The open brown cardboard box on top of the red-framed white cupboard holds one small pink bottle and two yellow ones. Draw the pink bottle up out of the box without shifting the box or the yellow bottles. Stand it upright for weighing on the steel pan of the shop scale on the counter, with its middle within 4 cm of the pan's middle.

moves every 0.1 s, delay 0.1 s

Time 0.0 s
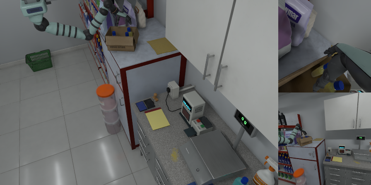C543 R450718714500600500593500537096t515488623i526605624m505606625r484606622l460602603e373728690

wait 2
Rr501490501l500498501
Rr504458494l505476507
Rr505436467l511447495
Rr504447447l512439467
Rr501476456l508460453
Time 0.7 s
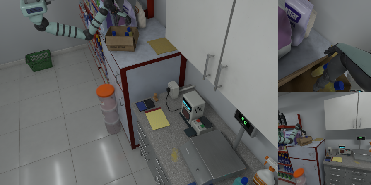C543 R450718715500600500593500537096t515488623i526605624m505606625r488551605l469563607e373728690

Rr500496477l502488464
Rr500499493l499501484
Rr500500495l500501494
B497499500
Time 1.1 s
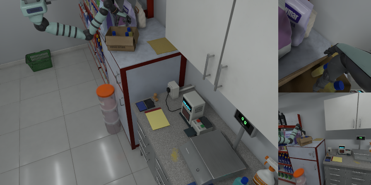C543 R450718715500600500593500537096t515488623i526605624m505606625r489539569l473538562e373728690

B488495500
Rl500500499 B476490500
B464485500
B455481499
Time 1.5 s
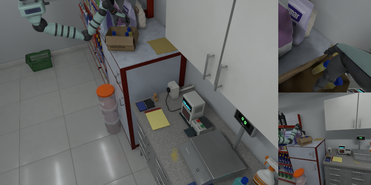C543 R447718711500600500593500537096t515488623i526605624m505606625r489540567l473538560e369728686

B449478499
B445476500
B443476500
B444477499
